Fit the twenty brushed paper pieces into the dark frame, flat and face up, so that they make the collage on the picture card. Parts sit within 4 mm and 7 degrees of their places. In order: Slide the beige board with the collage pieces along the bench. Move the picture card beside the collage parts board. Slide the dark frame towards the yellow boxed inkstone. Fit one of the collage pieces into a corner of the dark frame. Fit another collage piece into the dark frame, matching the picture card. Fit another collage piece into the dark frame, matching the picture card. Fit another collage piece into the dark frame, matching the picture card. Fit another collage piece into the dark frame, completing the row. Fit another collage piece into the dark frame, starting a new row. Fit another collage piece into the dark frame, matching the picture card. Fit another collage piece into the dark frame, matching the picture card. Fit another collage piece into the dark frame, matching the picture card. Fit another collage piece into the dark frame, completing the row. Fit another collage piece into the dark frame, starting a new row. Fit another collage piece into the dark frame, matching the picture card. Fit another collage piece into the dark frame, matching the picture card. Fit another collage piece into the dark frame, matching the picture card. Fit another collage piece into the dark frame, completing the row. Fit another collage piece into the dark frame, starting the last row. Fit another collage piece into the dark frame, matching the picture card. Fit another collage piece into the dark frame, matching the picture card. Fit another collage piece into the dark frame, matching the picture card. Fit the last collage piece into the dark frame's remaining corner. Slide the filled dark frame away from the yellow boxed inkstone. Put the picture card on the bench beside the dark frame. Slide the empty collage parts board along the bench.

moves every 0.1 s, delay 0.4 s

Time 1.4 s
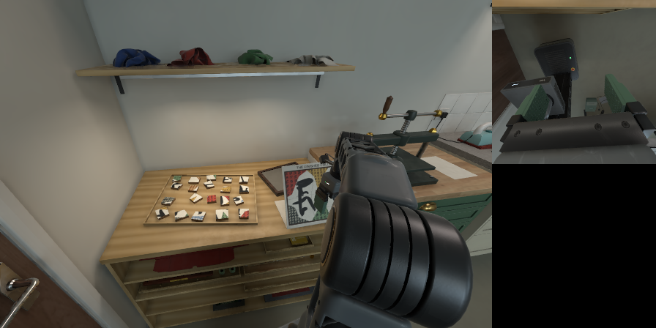C532 R567605355500600500594500534094e533543278 E480532

hold
B502500505
B508500516
B516500533
B524501548
R499500501 B530502561
R498500501 B534502568
B535502569
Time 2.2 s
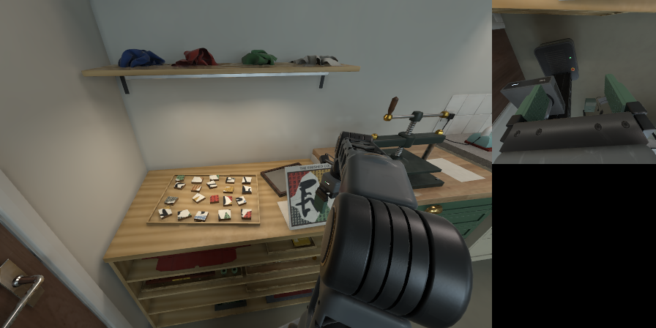C532 R566605355500600500594500534094e534543277 E480532

B535502568
B532502564
B528502556
B522501543
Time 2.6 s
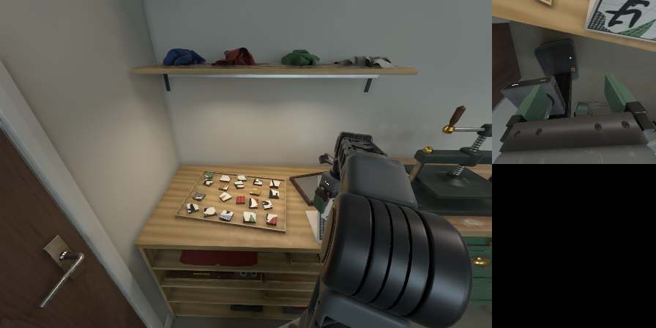C532 R566605355500600500594500534094e533543278 E480532

B515501528
R501500500 B507500511
B504500495
R502500499 B506500481
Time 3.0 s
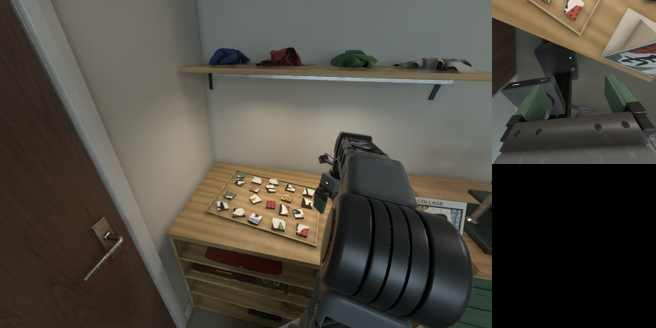C532 R566605355500600500594500534094e533543278 E480532

B510500468
B514500456
B518499444
B522499435
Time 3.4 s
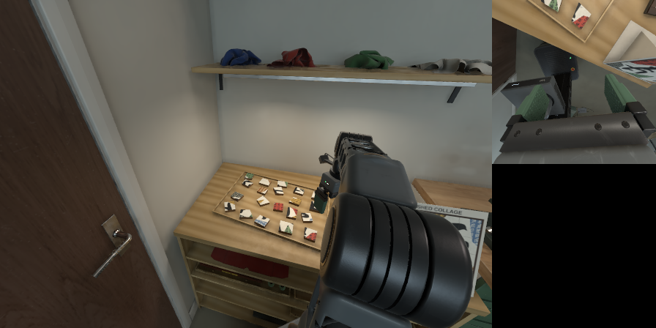C532 R567604355500600500594500534094e533543278 E480532

R501500500 B524499429
B525498426
B526498422
B526498424
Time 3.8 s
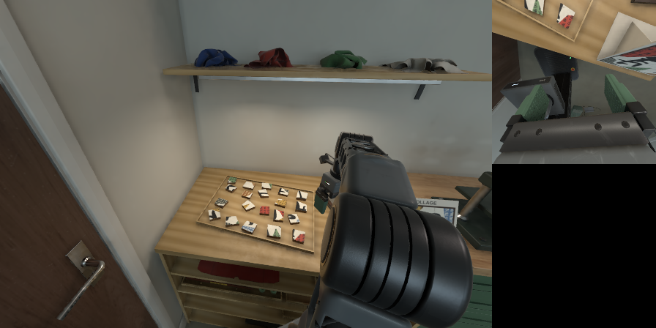C532 R567605355500600500594500534094e533543278 E480532

B525498428
B523499434
B519499443
B516499453
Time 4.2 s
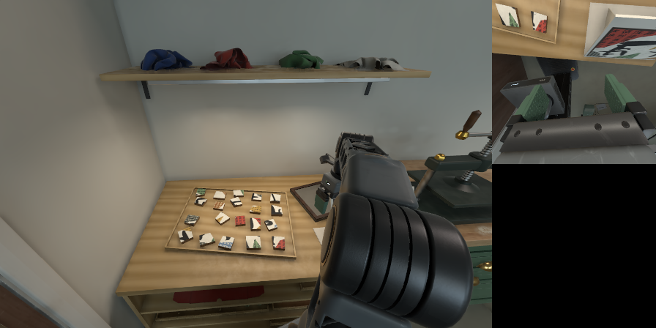C532 R567605355500600500594500534094e533543277 E480532

B513499464
R499500501 B508500478
hold
hold
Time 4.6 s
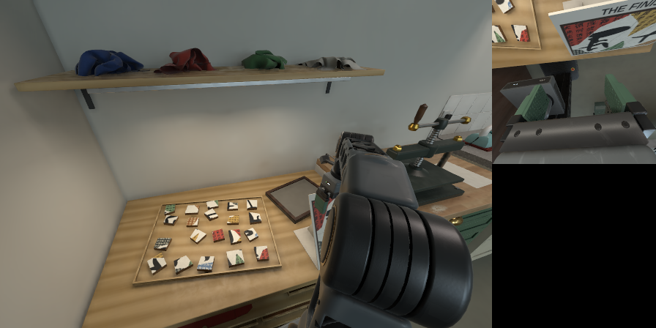C532 R567605355500600500594500534094e533543278 E480532

hold
hold
hold
hold
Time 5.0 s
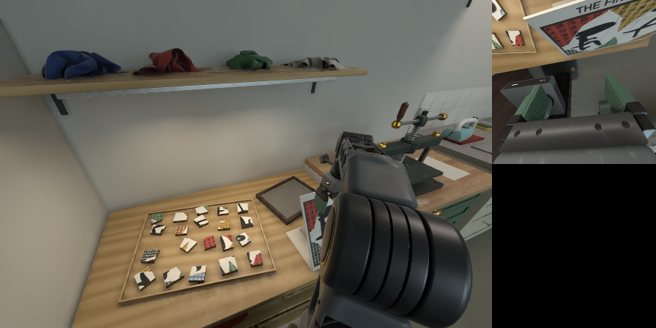C532 R567604355500600500594500534094e533543278 E480532

E497509
E489532
E479560
E473579
E474575
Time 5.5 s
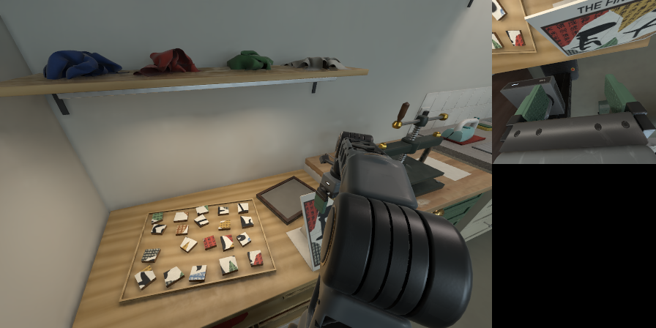C532 R566604355500600500594500535094e533543278 E480533

E482552
hold
hold
hold
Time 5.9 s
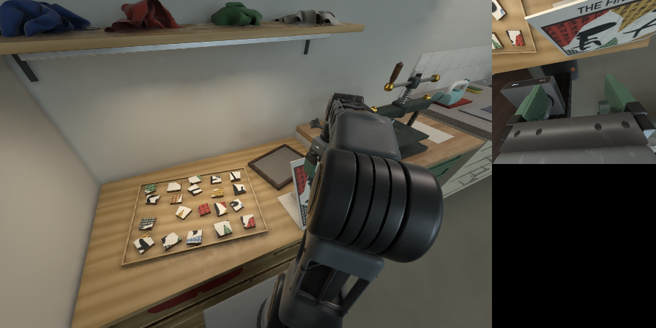C546 R556599362500600500591500542094e529538283 E475546

hold
hold
hold
R487505495500505500460
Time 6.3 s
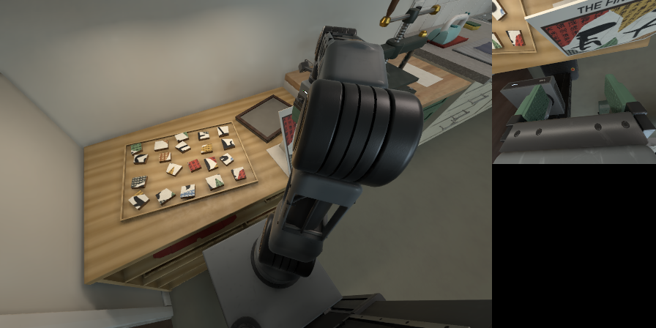C554 R550597367500600500589500546094e526535286 E473554

R473511490500510500460
R461516486500513500460
R455519484500516501500
R452520482500518501460
R451521481500518501460
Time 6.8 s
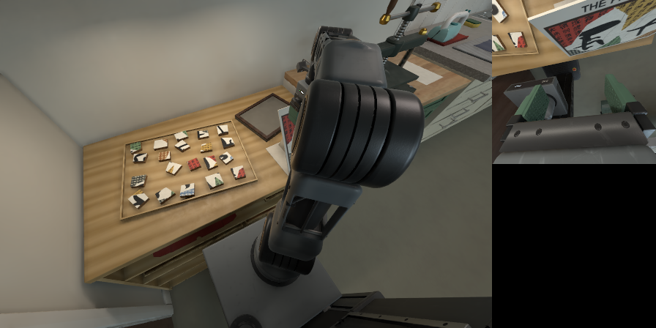C554 R542600364501600500593500537094e525535283 E473554

R451521482500518501460
R451521482500518501466
R450521482500518500500
R450521482500518501500
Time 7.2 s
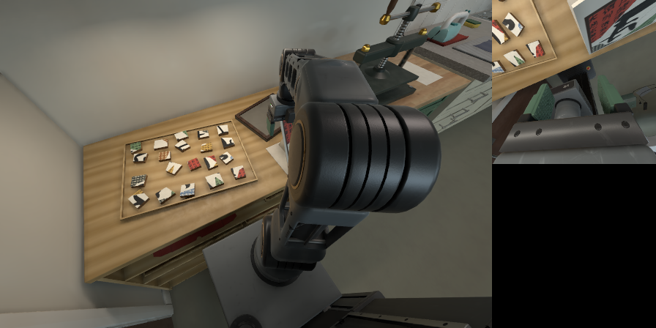C554 R524607357500600500599500515064e524535275 E473554

R450521482499518501500
R451521482499518501500
R450521482500518501500
R449521482500518501500
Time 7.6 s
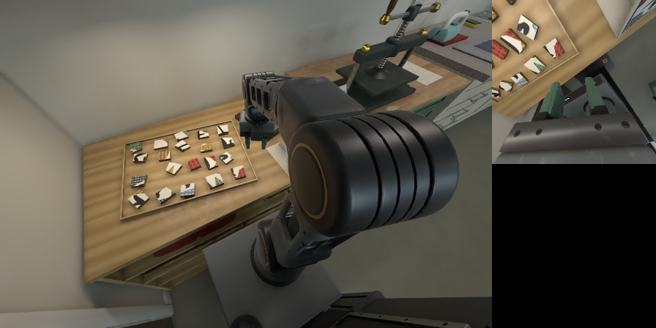C554 R500618348501600500599500485030e525535273 E473554

R449521482500518501500
R450521482500518501500
R450520482500518501500
R450520482499518501500
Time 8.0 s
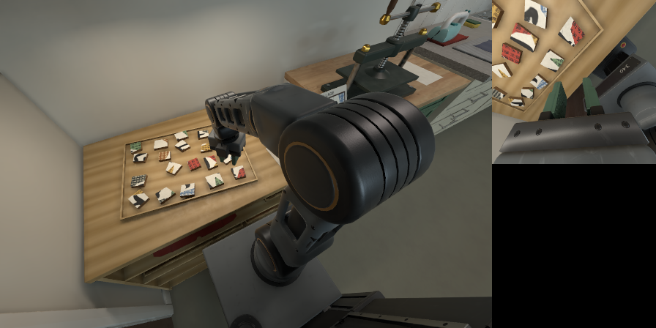C554 R481626341501600500593500463030e522535279 E473554

R450521482499518501500
R450521482500518501500
R449521482500518501500
R449521482500518501500
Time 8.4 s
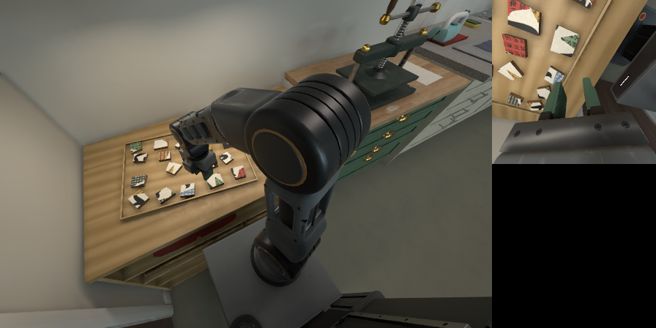C554 R457636332501600500577499437030e512536287 E473554

R449521482500518501500
R450521482500518501500
R452521484499517501500
R456520485499516501500
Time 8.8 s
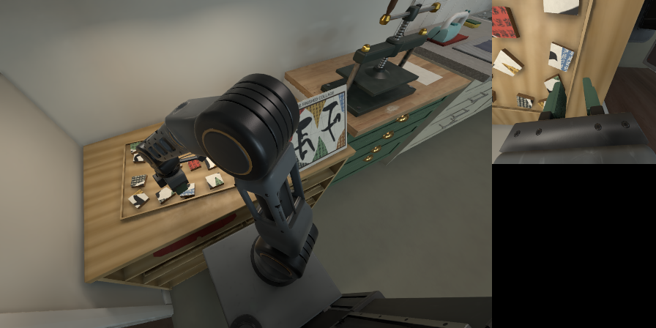C554 R439644325501600500560500420030e497541292 E473554

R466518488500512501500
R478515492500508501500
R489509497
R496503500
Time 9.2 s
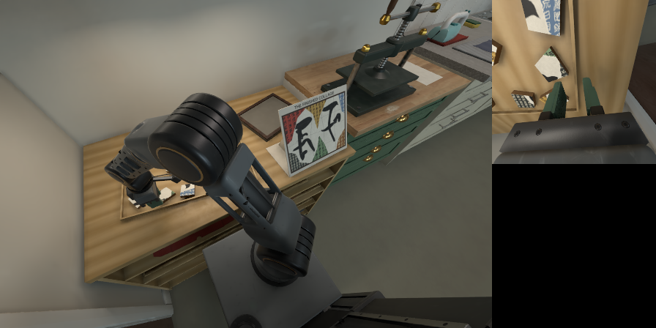C554 R419652318500600500538500408030e481550294 E473554

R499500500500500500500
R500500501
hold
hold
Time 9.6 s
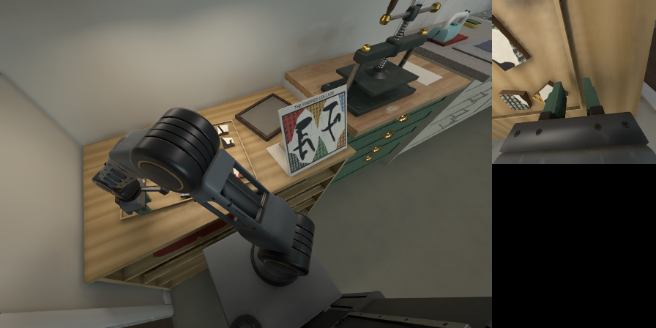C554 R413657315500600500532500405030e476554294 E473554

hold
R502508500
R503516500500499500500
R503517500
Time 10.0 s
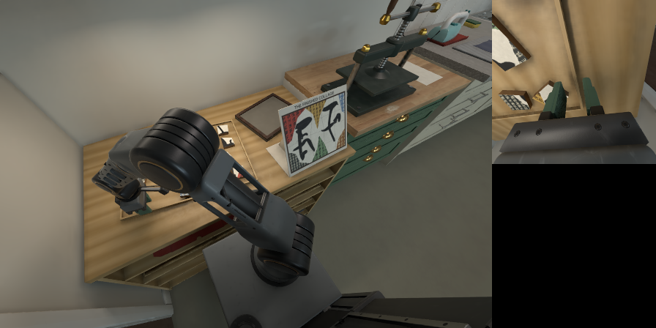C554 R413657316500600500531500405030e476554294 E473554

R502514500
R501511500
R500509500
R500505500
